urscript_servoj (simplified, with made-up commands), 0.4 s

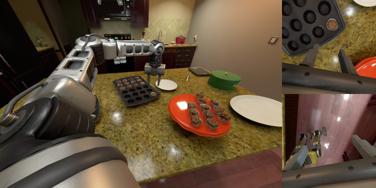R joints 10 136 15 98 140 -104 17, 299 -355 396, 0 0 -100, 0 -100 0, 110. L joints 116 60 -118 81 -82 84 54, 500 413 150, 9 7 -99, 58 -81 0, 49. Torso joints 464. Base. Head 49 35. Camera 97 67 440, 53 62 -58, 76 -65 0
right: servoj([0.1700, 2.3689, 0.2696, 1.7174, 2.4520, -1.8119, 0.3036])
right: rq_move(0)
left: servoj([2.0196, 1.0440, -2.0511, 1.4212, -1.4315, 1.4578, 0.9463])
left: rq_move(140)
set_torso([0.464])
set_base([0.000, 0.000, 0.0000])
set_head([0.8608, 0.6195])

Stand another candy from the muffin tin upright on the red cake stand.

right: servoj([0.1697, 2.3680, 0.2686, 1.7193, 2.4507, -1.8102, 0.3040])
left: servoj([1.9988, 1.1668, -2.1013, 1.2939, -1.4991, 1.3512, 0.7135])
set_base([0.000, 0.000, 0.0001])
